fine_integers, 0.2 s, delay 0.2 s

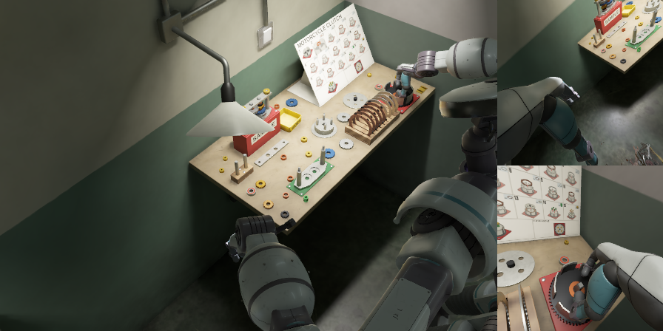R 651 -678 50, 12 13 -98, 64 -77 -2, 22, tips 24 27 133, 25 85 134, 8 54 91. L 442 450 234, -25 4 -97, -95 17 25, 119, tips 22 14 152, 30 -130 154, 6 -130 154. Base. Camera -99 938 1428, 50 -46 -73, -73 -69 -6
65135,-67818,4990,-28701,-10405,-2475,2243,2402,2695,13344,2544,8525,13410,845,5431,9061,44245,44995,23428,19005,-22766,-2896,11900,2152,1357,15193,2991,-12967,15357,582,-13020,15445,0,0,0

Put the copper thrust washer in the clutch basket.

65112,-67843,8200,-28748,-10421,-2494,2456,2402,2711,13337,2426,8965,13552,844,5438,9333,44271,44972,23431,19005,-22766,-2900,11900,2153,1353,15194,2991,-12967,15357,582,-13018,15446,-6,-1,1
